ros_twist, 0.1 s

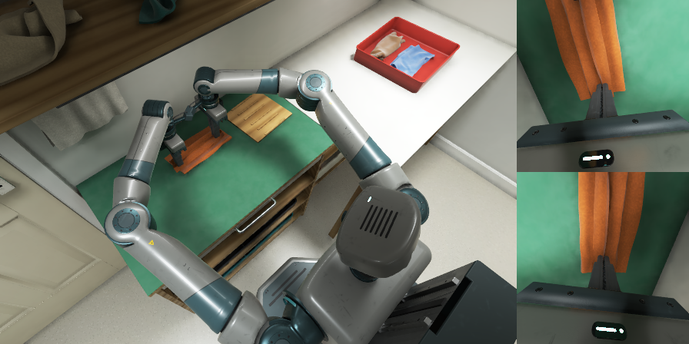R 742 -89 20, 0 0 -100, 100 -1 0, 3. L 728 94 21, 0 0 -100, -100 1 0, 2. Base. Camera 101 275 903, 38 -36 -85, -68 -74 0

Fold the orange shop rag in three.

right_twist: {linear: {x: 0.000, y: 0.000, z: 0.000}, angular: {x: 0.00, y: 0.00, z: 0.00}}
right_gripper: {position: 0.006}
left_twist: {linear: {x: 0.000, y: 0.000, z: 0.000}, angular: {x: 0.00, y: 0.00, z: 0.00}}
left_gripper: {position: 0.003}
cmd_vel: {linear: {x: 0.000, y: 0.000}, angular: {z: 0.00}}
